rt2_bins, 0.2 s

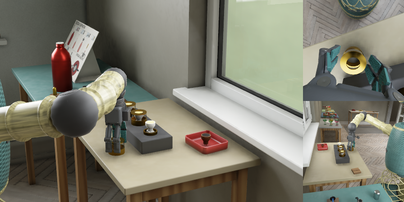R 577 -42 32, 0 -1 -100, 26 97 -1, 81. Camera 579 -1669 746, 7 94 -32, 100 -8 -1

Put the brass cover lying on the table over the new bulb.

0 128 128 128 128 128 128 163
